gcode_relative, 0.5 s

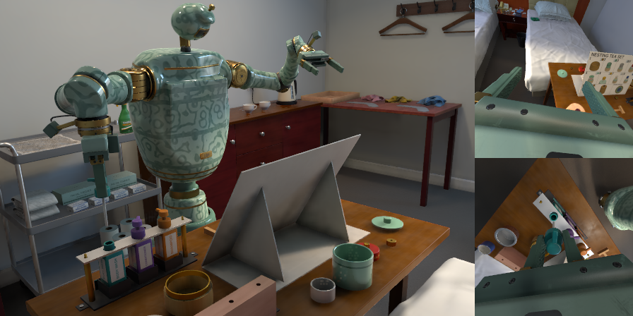R 508 -601 251, 0 0 -100, -87 49 0, 31. L 458 350 430, 88 -26 -40, -28 -96 0, 110. Base. Camera 1298 -984 534, -68 68 -27, 72 70 -4

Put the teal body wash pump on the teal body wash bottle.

T1 G91 G1 X-0.4 Y-1.1 Z-18.3 A-0.1 B-0.1 C34.0 S26.1
